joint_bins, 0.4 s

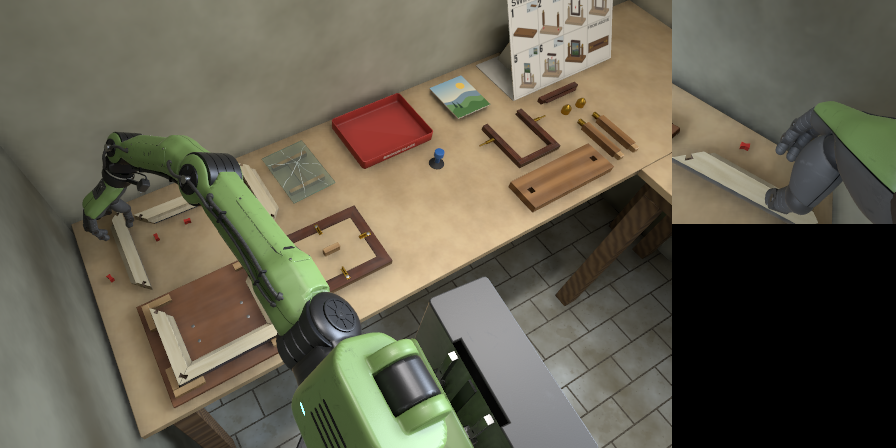R joints -52 101 41 57 99, 376 -693 932, -1 7 -100, 99 10 0, 42, tips 15 19 124, 24 75 126, 7 75 125, -10 40 66. Torso joints 662. Base. Camera 156 83 1922, -22 -50 -84, -92 39 1

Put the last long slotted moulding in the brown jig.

128 128 128 128 128 112 128 128 128 128 128 128 128 128 128 128 128 128 96 128 128 128
